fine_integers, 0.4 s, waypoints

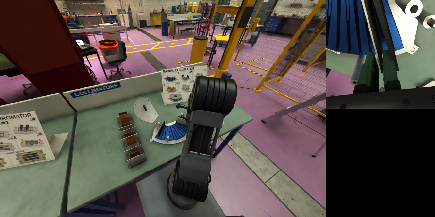R 353 -247 79, 0 0 -100, 65 -76 0, 11. Base. Camera 13 130 674, 63 -32 -71, -45 -89 0
35310,-24669,7933,29427,10906,-31,1068,0,0,0

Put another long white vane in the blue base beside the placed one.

35608,-24259,10565,29387,11036,-36,1637,-6,-1,2
